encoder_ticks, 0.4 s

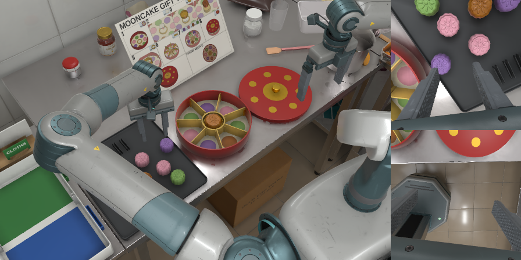R joints 109 59 -88 130 -71 97 -107, 440 -282 248, 0 0 -100, 0 -100 0, 128. L joints 108 32 -118 98 -77 69 48, 627 178 104, 1 -1 -100, 22 98 0, 58. Torso joints 708. Camera -117 444 1159, 53 -29 -80, -49 -87 0
3284,2718,1049,3527,1241,3157,825,128,3272,2411,704,3167,1167,2838,2595,58,708

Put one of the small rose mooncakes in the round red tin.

3284,2718,1049,3526,1241,3157,825,128,3246,2483,666,3194,1124,2807,2657,58,707
